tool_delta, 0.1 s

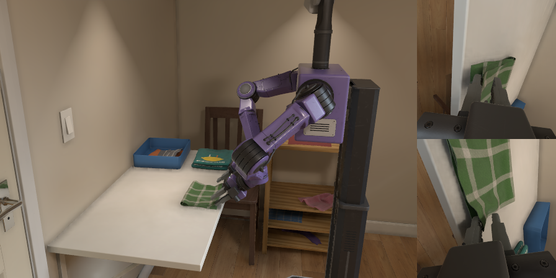R 58 715 1579, -78 61 15, -60 -79 12, 20. L 29 714 1407, -78 61 15, -60 -79 13, 20. Base. Camera 1526, 0 31 95, 100 0 0

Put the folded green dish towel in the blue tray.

R501497489510498501504 L501497489510498501504
